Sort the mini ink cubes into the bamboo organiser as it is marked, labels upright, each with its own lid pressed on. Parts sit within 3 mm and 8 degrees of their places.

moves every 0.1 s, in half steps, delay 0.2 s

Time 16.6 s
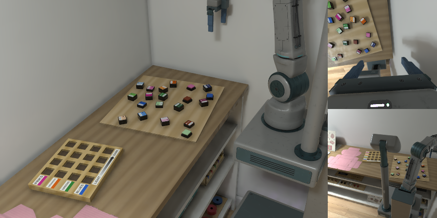C533 R547651639500600500555500583110e592581565

hold
E506501
E523502
E548505
E578507
E606510
E631512
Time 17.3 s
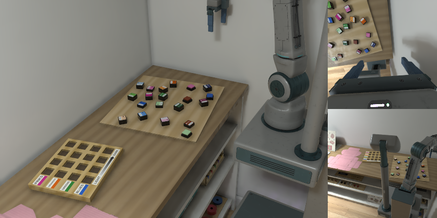C533 R547651639500600500555500583110e592581565

E651514
E666516
E674517
E677517
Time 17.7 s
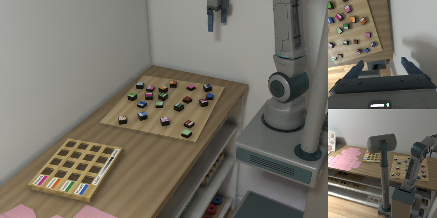C533 R547651639500600500555500583110e592581565

E672516
E662515
E645514
E623512
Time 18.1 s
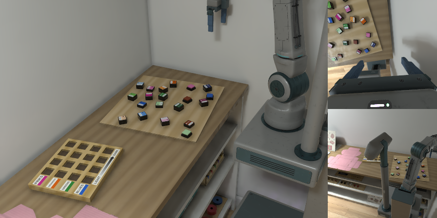C533 R547651639500600500555500583110e592581565

E596509
E566506
hold
hold
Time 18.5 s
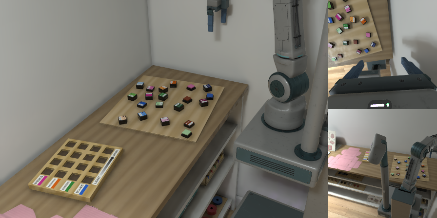C533 R547651639500600500555500583110e592581565

hold
hold
hold
hold
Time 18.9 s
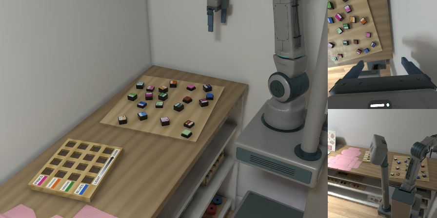C533 R547651639500600500555500583110e592581565

hold
B499500500
B493500500
B484500500
B474500500
B465500500
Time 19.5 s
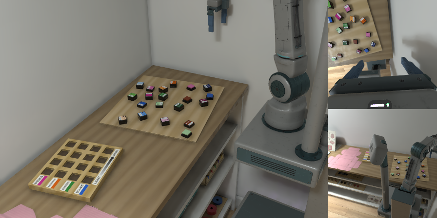C533 R548651638500600499555500583110e593581564

B456500499
B448500499
B441500499
B436500499
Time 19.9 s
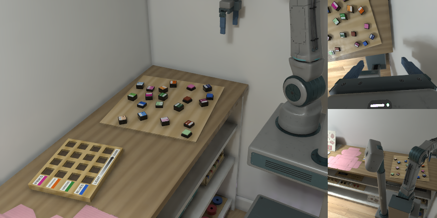C533 R561651630500600499555500583110e604581557

B432500499
B429500499
B427500499
B427500499
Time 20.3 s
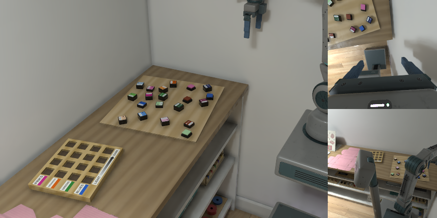C533 R583651615500600500555500583110e625581542

B428500499
B431500500
B434500500
B439500500
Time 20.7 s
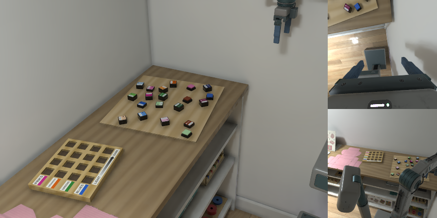C533 R609651598500600500556500583110e651581526

B446500499
B453500499
B461500499
B470500500
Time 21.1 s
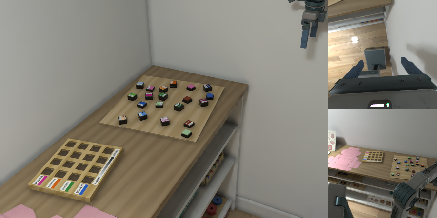C533 R629651585500600500556500583110e672581511

B480500500
B490500500
hold
hold
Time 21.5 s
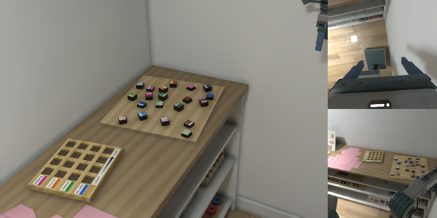C533 R638651579500600500556500583110e683581504

hold
hold
hold
hold
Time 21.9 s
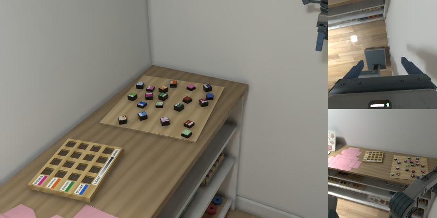C533 R639651578500600500556500583110e683581504

E498500
E487499
E465498
E436497
E406495
E379494
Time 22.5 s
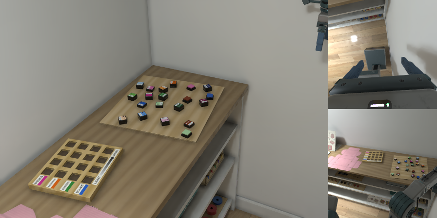C533 R639651578500600500556500583110e683581504

E357492
E340491
E328491
E323491
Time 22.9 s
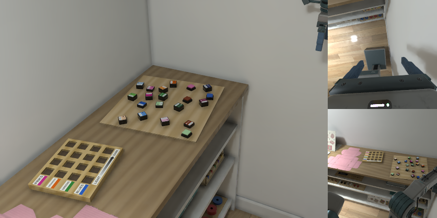C533 R639651578500600500556500583110e683581504

E325491
E334491
E350492
E371493
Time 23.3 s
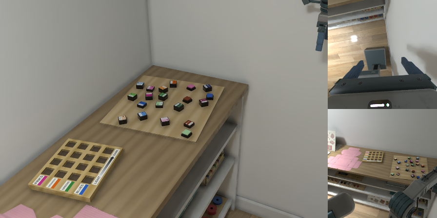C533 R639651578500600500556500583110e683581504

E397494
E426496
hold
hold
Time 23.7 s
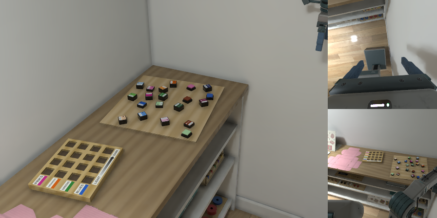C533 R639651578500600500556500583110e683581504

hold
hold
hold
hold
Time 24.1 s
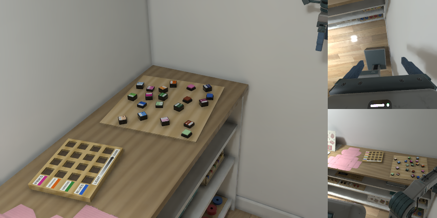C533 R639651578500600500556500583110e683581504

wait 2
B502500505
B506500513
B510500523
B514500533
R497500499 B517501541
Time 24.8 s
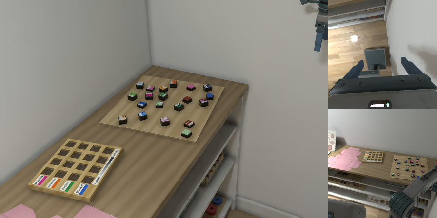C533 R636651578500600500554500584110e682581504

B520501550
B524501556
B527502562
B530502569
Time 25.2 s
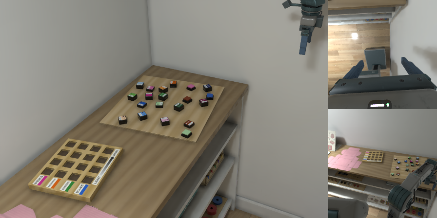C533 R620651573500600500545500589110e674581505

B532502574
R500500498 B533502577
B535503582
B536503586
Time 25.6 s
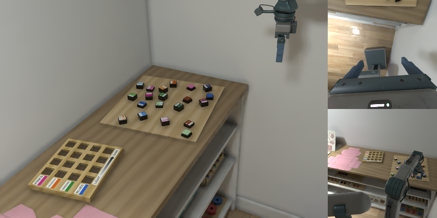C533 R593651561500600500527500596110e659581504

B537503586
B537503586
B537503586
B537503585
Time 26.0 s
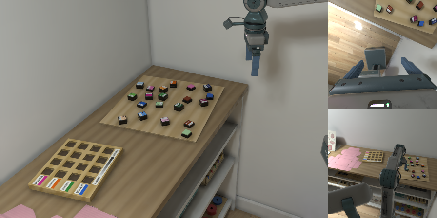C533 R561651535500600500500500600110e642581499

B536503582
B534503579
B532503575
B530503569
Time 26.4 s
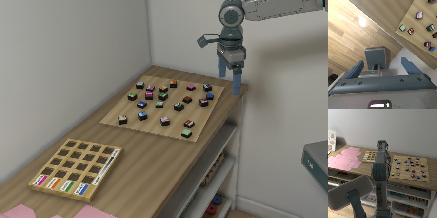C533 R538651505500600500476500597110e625581490

B528502562
B525502555
B521502548
B518501542
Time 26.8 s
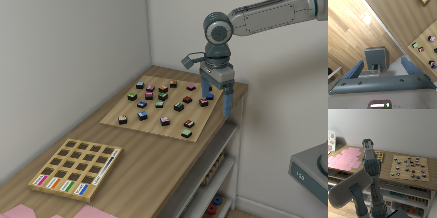C533 R526651477501600500457500590110e614581479

B514501533
R500500503 B511501525
B507501517
R500498503
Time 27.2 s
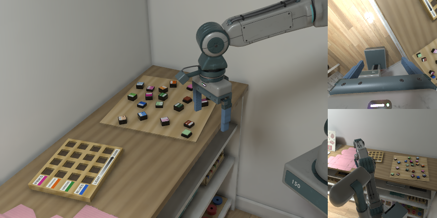C533 R521651461501600500447500585110e608581472

B502501499
B504501490
B509501479
B513501467
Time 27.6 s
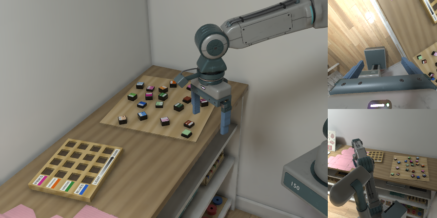C533 R520651458500600500446500584110e606581470

R499502502 B517500457
B520500448
R500500503 B523499440
R499500502 B526499432
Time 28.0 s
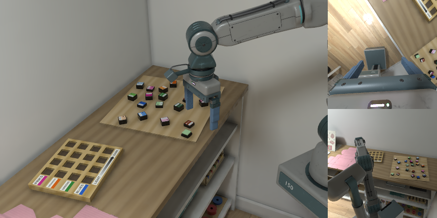C533 R514651466500600500453500588110e602581470

B529498423
B531498417
R499500502 B533497412
B535497410
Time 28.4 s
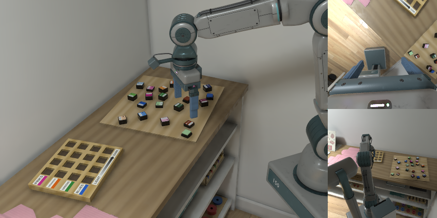C533 R503651483500600500470500595110e591581471

B536497407
B537496407
B537496406
B536496408
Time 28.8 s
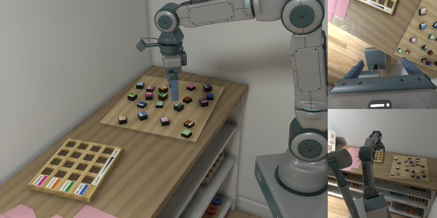C533 R495651508500600500493500600110e578581475

B535496412
B535496415
B533496420
B531497426
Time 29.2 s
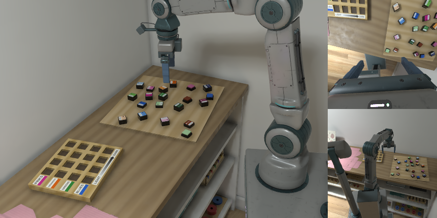C533 R494651536500600500519500598110e565581484

B529497433
B526497441
R498500499 B523498447
B519498457
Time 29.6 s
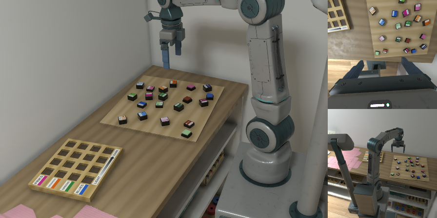C533 R497651557500600500537500593110e556581493

B516498465
B512498472
B508498481
B504498491
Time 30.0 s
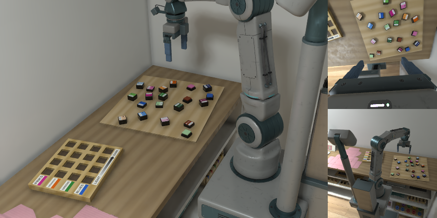C533 R501651573500600499550500587110e551581500

R499500498
hold
hold
hold
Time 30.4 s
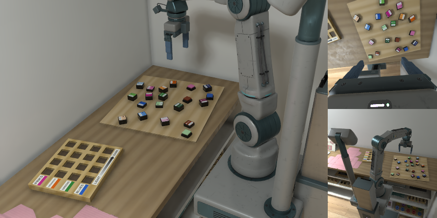C533 R502651575500600500552500585110e550581502

R501504502500496500491 B500500500
R500512504500488500482
R500534511500472500500
R498554516500456500491
R501576522500440500500
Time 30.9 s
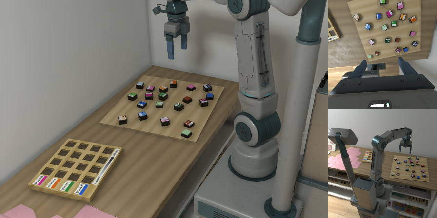C533 R502652575500600500549500587092e549581503

R500590526502430499490
R500598526502428499500
R500598524500426500491
R500598524500426500500
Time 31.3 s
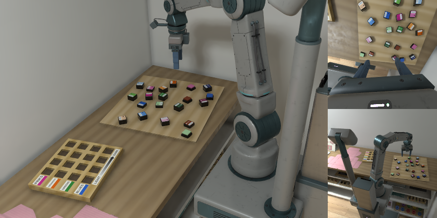C533 R502666580500600500511500599073e546582508

R501596523501426502491
R500596515500428500500
R500594511500432500491
R500584504502446499500
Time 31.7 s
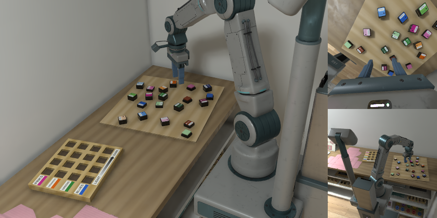C533 R502687585500600500459500591055e542586519

R501566502503464501500
R500540500501480502500
R500522500
hold
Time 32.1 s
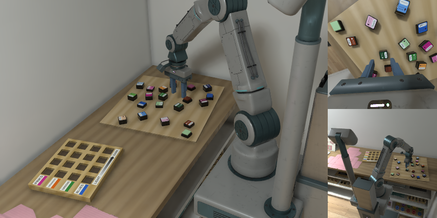C533 R502703586500600500429501571046e539591528

hold
hold
R500500500
hold
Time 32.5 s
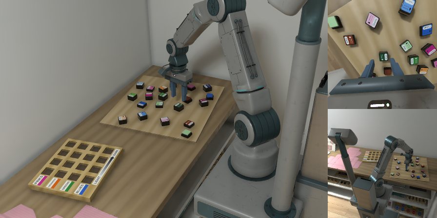C533 R502707586500600500425500566046e539591530

hold
R499512503
R496524506
R496534506
R498538505
R499538503
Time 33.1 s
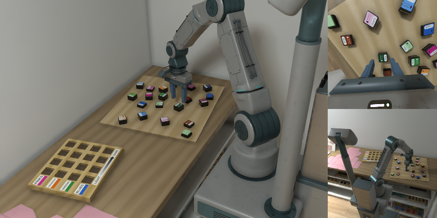C533 R501710587500600500425500567046e538593531

R498532501
R500524500
R502514499
R500506500
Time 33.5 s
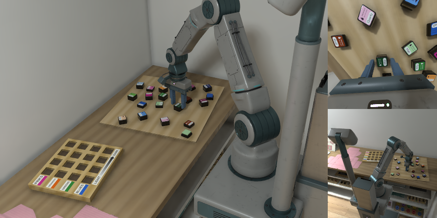C533 R501718587500600500425500567046e535596536

R500502500
hold
R500500500500500500474
hold
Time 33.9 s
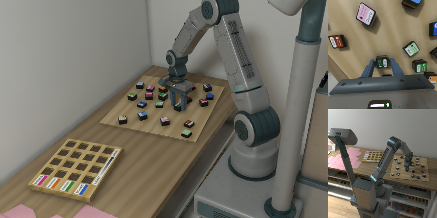C533 R501719587500600500425500567046e535596537

hold
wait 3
R500486500
R500470500
R500456500
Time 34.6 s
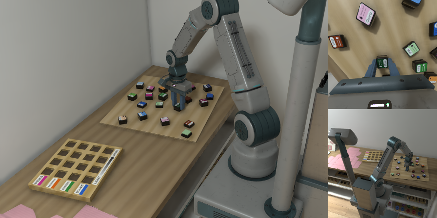C533 R501719587500600500425500567032e535596537

R497450497500502500500
R486452488500514500500
R472458475500528500500
R451474458500548500500
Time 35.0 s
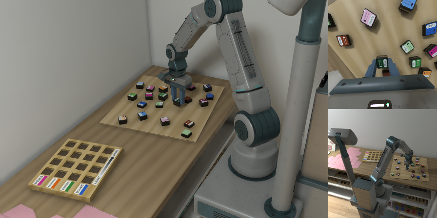C533 R501711587500600500426500567032e537593532

R435490445499564498500
R425498437499572498500
R422500436500576500500
R423500433501578502500
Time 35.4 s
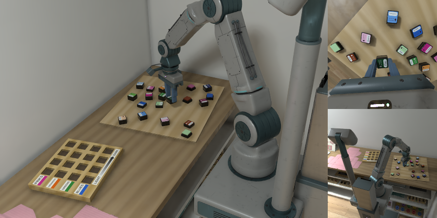C533 R492705579500600500450500587032e534591525

R421500434499578503500
R421500434498578501500
R422500436498578501500
R421500434500578500500
